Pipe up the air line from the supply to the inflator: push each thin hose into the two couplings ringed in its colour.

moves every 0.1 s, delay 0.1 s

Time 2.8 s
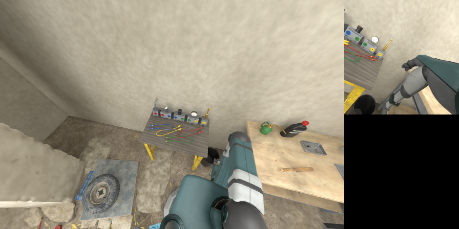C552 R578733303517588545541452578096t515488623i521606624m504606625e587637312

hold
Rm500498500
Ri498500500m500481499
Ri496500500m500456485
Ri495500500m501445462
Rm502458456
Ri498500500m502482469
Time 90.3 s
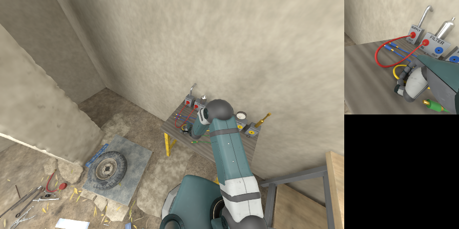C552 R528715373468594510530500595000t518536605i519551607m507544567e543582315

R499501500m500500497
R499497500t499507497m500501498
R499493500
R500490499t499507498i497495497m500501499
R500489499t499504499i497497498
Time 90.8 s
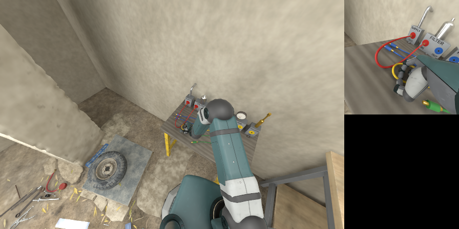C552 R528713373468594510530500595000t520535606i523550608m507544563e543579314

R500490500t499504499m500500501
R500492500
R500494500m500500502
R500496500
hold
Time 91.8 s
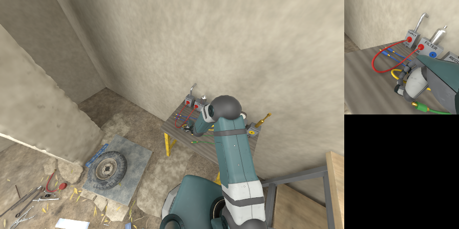C552 R533703371470595509530500595000t518536607i520551608m507545565e546569308

R533460492497499493500t500504498
R534460491497496491500t500505498i501495497
R535462492496492488500t500506497i501494496m500500499
R536463492496488485500i501493496
R537464492496485484500t501507496i502492495m500500498
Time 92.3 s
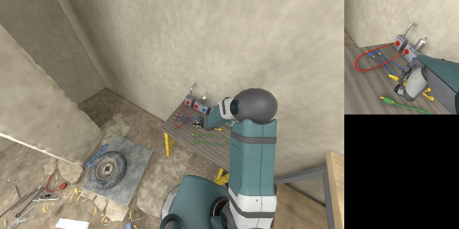C552 R551682367485599502523501597000t518536606i519551608m507545564e554551294

R538464491495484483500t501508496
R537464491495483483500
R536464492494482483500
R534462493494480483500
R532459493494479483500
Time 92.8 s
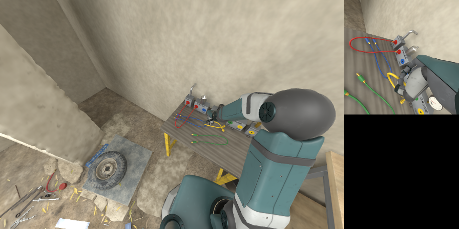C552 R570663362516598494493507599000t518536606i519551609m507545563e559541278

R529456493494478484500
R526456494494479484500
R522462495495481487500
R517471496496485490500
R511483498498491494500
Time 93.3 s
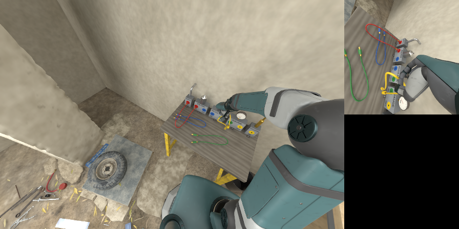C552 R584642358544590496461523589000t518536606i519551609m507545563e559535266

hold
hold
hold
hold
hold
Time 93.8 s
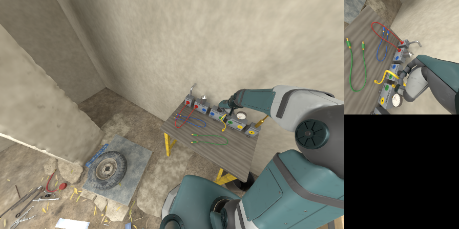C552 R586639358547588497458525587000t518536606i519551609m507545563e559535265

hold
hold
hold
hold
hold
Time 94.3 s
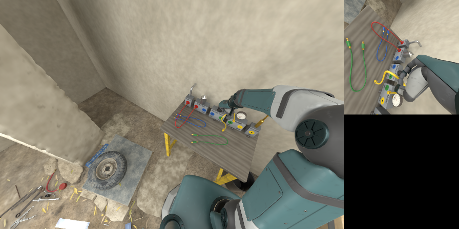C552 R586639358547588497458525587000t518536606i519551609m507545563e559535265

hold
hold
hold
hold
hold
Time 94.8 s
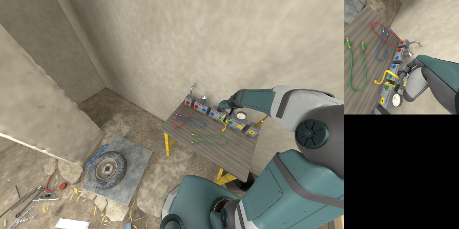C552 R586639358547588497458525587000t518536606i519551609m507545563e559535265

hold
hold
hold
hold
hold
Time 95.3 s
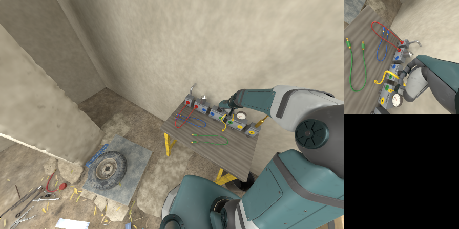C552 R586639358547588497458525587000t518536606i519551609m507545563e559535265

hold
hold
hold
hold
hold
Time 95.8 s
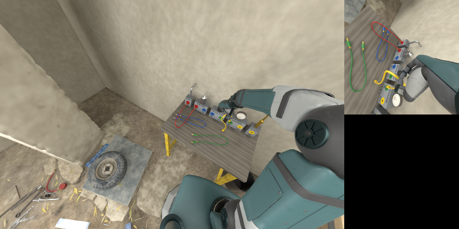C552 R586639358547588497458525587000t518536606i519551609m507545563e559535265

hold
hold
hold
hold
hold
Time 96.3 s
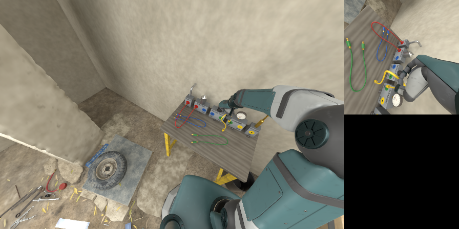C552 R586639358547588497458525587000t518536606i519551609m507545563e559535265

hold
hold
hold
hold
hold
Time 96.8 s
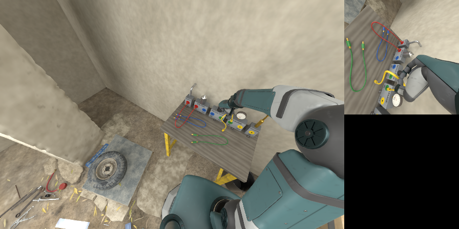C552 R586639358547588497458525587000t518536606i519551609m507545563e559535265

hold
hold
hold
hold
hold
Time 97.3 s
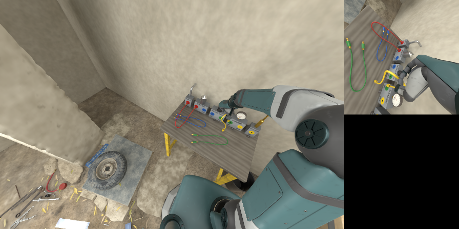C552 R586639358547588497458525587000t518536606i519551609m507545563e559535265

hold
hold
hold
hold
hold
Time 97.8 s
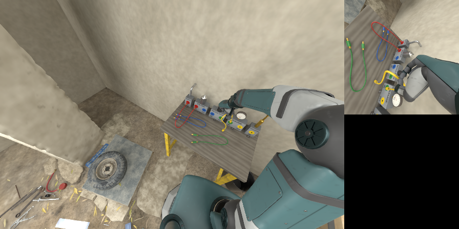C552 R586639358547588497458525587000t518536606i519551609m507545563e559535265

hold
hold
hold
hold
hold
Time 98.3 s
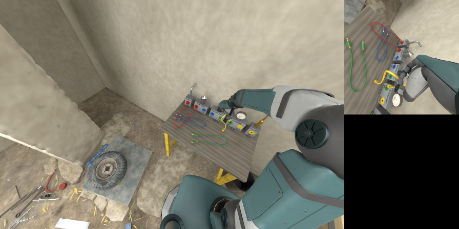C552 R586639358547588497458525587000t518536606i519551609m507545563e559535265

hold
hold
hold
hold
hold
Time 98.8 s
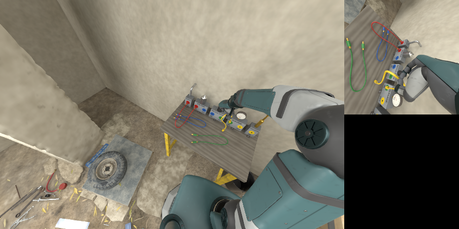C552 R586639358547588497458525587000t518536606i519551609m507545563e559535265

hold
hold
hold
hold
hold
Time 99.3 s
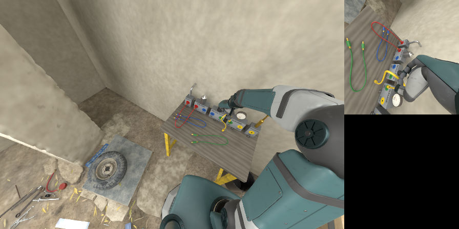C552 R586639358547588497458525587000t518536606i519551609m507545563e559535265

hold
hold
hold
hold
hold
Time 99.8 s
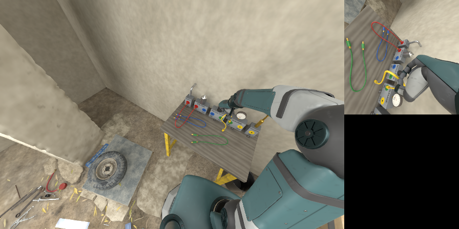C552 R586639358547588497458525587000t518536606i519551609m507545563e559535265

hold
hold
hold
hold
hold
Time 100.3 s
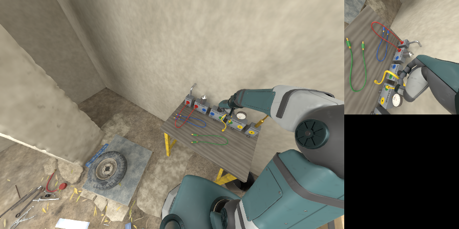C552 R586639358547588497458525587000t518536606i519551609m507545563e559535265

hold
hold
hold
hold
hold
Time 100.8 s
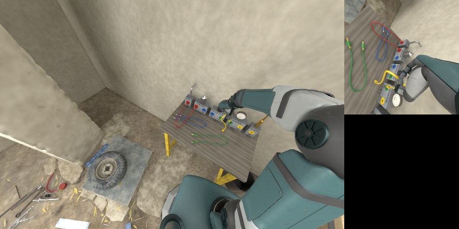C552 R586639358547588497458525587000t518536606i519551609m507545563e559535265

hold
hold
R509497492499498497500
R520495482497496495500
R529492472494494493500
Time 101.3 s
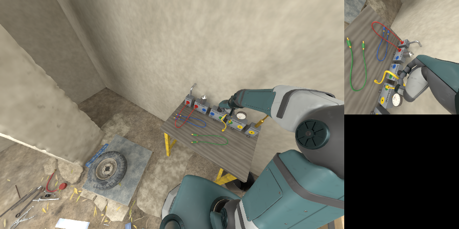C552 R588638356549587497457527586000t518536606i519551609m507545563e559534262

R535490467493492492500
R538490465492492492500
R540491464492492492500
R541493464491492493500
R542496464490493494500
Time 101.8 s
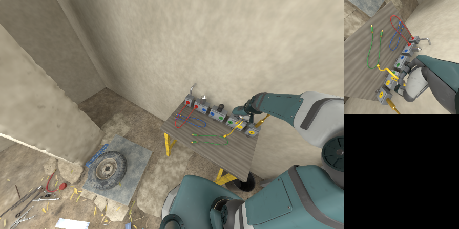C552 R606633339561579495450544575000t518536606i519552609m507545563e560532253

R542500465490494496500
R541503466490494497500
R540508467489493498500
R537514467489493499500
R528526471490494501500
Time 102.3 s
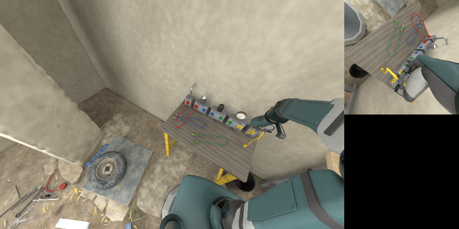C552 R626635321566574488444559558000t518536606i519552609m507545563e565532254

R517535476491495503500
R508542481492495504500
R503544484493496504500
R500544484493498505500
R498543483494499505500t500506498i501493495
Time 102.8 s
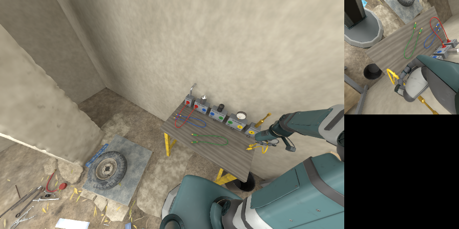C552 R632655310563576483436563544000t518536606i519552609m507545563e576537263

R498542482495500504500t500504498i501495496
R497541480495501504500t500503499m500500501
R497540480495501505500t500504498
R498541481495501505500
R498541483496502505500t500503499m500500501
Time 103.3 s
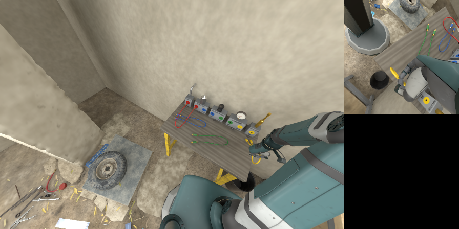C552 R630677300556579475431561538000t518536606i519552609m507545563e588546272

R499541485496502504500
R499541488496501504500t500504498
R498541490496501504500t500505498i501494496
R499539493497501503500t500504498m500500499
R499535495498500503500t500505498
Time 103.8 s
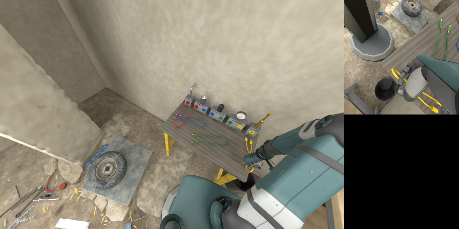C552 R629699293549581467427558536000t518536606i519552609m507545564e601561280

R500529498t500503499i501495497
R500522499499500501500m500500501
R499511499
hold
R500500500m500500501
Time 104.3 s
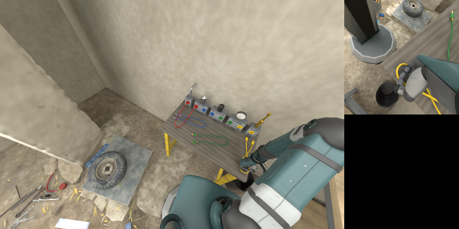C552 R629711292546582466426557535000t518536606i519552609m507545564e606568284

hold
hold
hold
R499489502501499499500
R498477504501499498500
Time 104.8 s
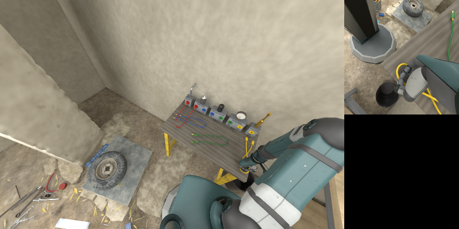C552 R629710292547582466426557535000t518536606i519552609m507544565e605567283

R496466506502498498500t500504498i501495496
R495460508503498497500
R495456512503497497500i501494496
R495455515503497496500t500505498m500500499
R495454516504497496500t500506498i501493495
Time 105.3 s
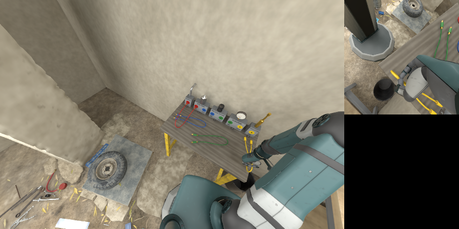C552 R627691297553580472427559534000t518536606i519552609m507545565e592551276

R494454517504497496500t500507497i502492494m500500498
R494455517504497497500i502491494
R494456518504498497500
R494457519504498497500
R493458520504497497500m500501500
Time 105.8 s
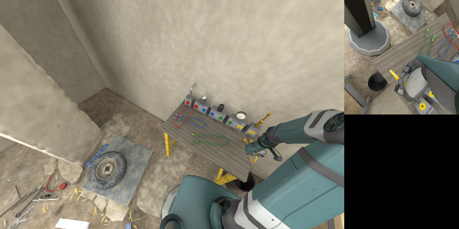C552 R624667306559578481430562536000t518537606i519552609m507544563e576539266

R492460520504497497500
R492462520504498498500
R492462520504498498500
R492463519504498498500
R492468516503499498500
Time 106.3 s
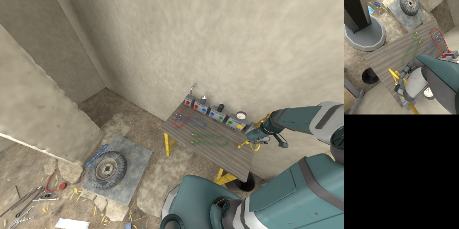C552 R621646317564576489431563537000t518537606i519552609m507545563e566533257

R494475513503499499500
R497487508
hold
R500500500500500500500
hold
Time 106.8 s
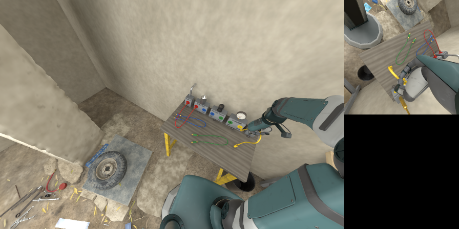C552 R619637322565576492432563538000t518537606i519552609m507545563e564533255

hold
hold
hold
hold
R499499508
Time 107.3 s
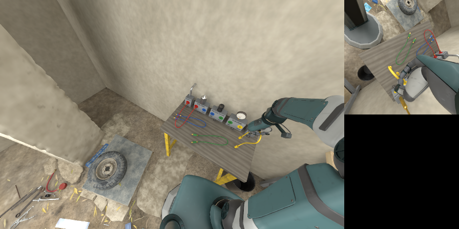C552 R619637321565576492432563538000t518537606i519552609m507545563e564533255

R499499516501499500500
R499499524501498500500
R499499529501498500500
R499499531501498500500
R499502529501498500500
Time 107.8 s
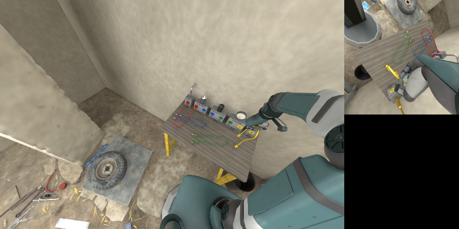C552 R619637332565576494431562537000t518537606i519552609m507545563e567535263

R500509518
R503517506
R506520494499500500500
R508520486498501500500t500505498i501493495
R510520479498502500500t500503499i501495496
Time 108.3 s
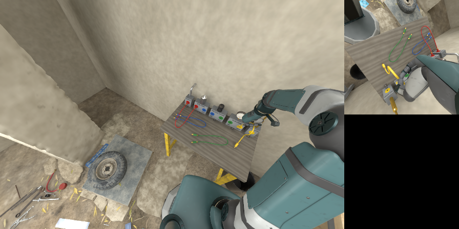C552 R620644337565576494430562535000t518537606i519552609m507545563e570538268

R513520473498502501500m500499501
R514519471498502501500m500499502
R513520471498503501500
R510524471497503502500
R506528471496502502500
